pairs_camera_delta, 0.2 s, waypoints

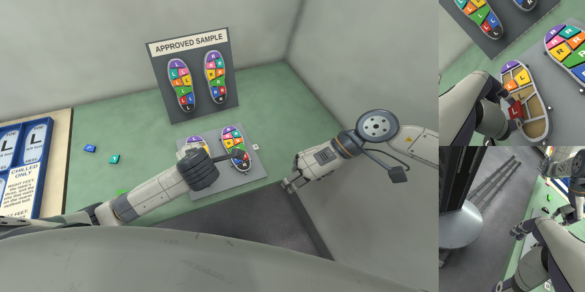R 239 103 549, -1 54 84, -94 28 -19, 86, tips 15 -4 124, 24 98 126, 6 98 126, -10 40 66, -22 39 60. L -65 67 628, 0 54 84, 34 79 -51, 12, tips 15 -29 124, 15 -66 125, 7 -45 63, -10 -43 56, -22 -42 51. Base. Head 10 57. Camera 625, 0 -54 -84

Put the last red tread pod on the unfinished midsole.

R: position x=+0 y=+0 z=+0 grip=+1 thumb thumb_x=+0 thumb_y=-1 thumb_z=+0 index index_x=+0 index_y=+0 index_z=+0 middle middle_x=+0 middle_y=+1 middle_z=+0 ring ring_x=+0 ring_y=+0 ring_z=+0 little little_x=+1 little_y=+1 little_z=-1 | L: position x=+1 y=+7 z=+11 rotation rx=+0.0 ry=+0.1 rz=+0.2 grip=-12 thumb thumb_x=+1 thumb_y=-10 thumb_z=-3 index index_x=+2 index_y=+11 index_z=-2 middle middle_x=+0 middle_y=+1 middle_z=+0 ring ring_x=+0 ring_y=+0 ring_z=+0 little little_x=+1 little_y=+0 little_z=+0 | base forward=+0 left=+0 turn_left=+0.0
